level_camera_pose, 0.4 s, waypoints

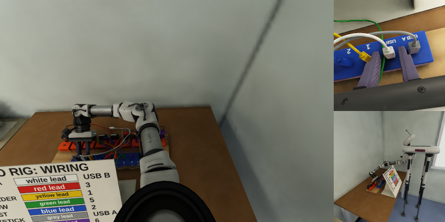R -416 614 283, 3 71 -71, -100 0 -4, 30. Base. Camera 1482, 0 72 69, 100 0 0
R396654321503571429400500496030 B500500500

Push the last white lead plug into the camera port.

R396642327492586450401500516030
